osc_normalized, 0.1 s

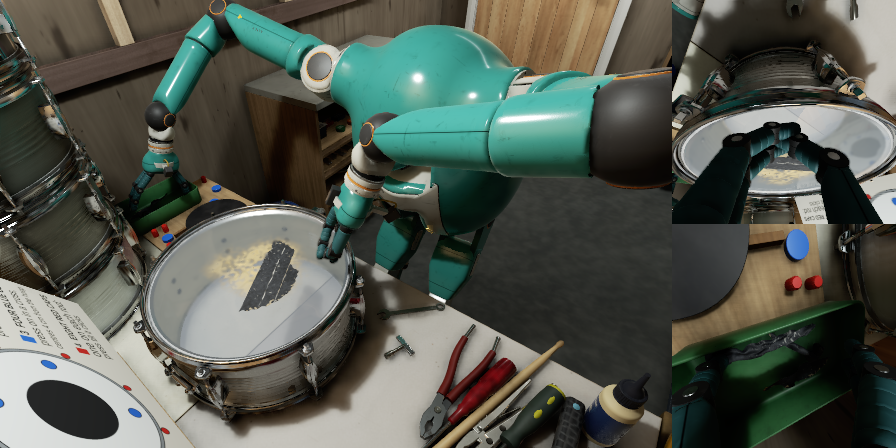R 432 -573 803, 33 -7 -94, 92 -19 34, 126, tips 0 -71 146, 12 73 147, -12 73 147. L 390 25 914, 34 -28 -90, 74 67 7, 0, tips 0 -5 139, 12 9 138, -12 2 143. Base. Camera 718 377 1378, -55 -54 -64, -65 75 -7

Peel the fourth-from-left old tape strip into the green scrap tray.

[0.000, 0.000, 0.000, 0.000, 0.000, 0.000, -1.00, 0.000, -0.009, -0.007, 0.000, 0.000, 0.000, 0.000, 0.000, 0.000, 0.000, 0.000, 0.000, 0.000, 0.000, 0.000, 1.00, 0.000, 0.000, 0.000, 0.000, 0.000, 0.000, 0.000, 0.000, 0.000, 0.000, 0.000, 0.000]
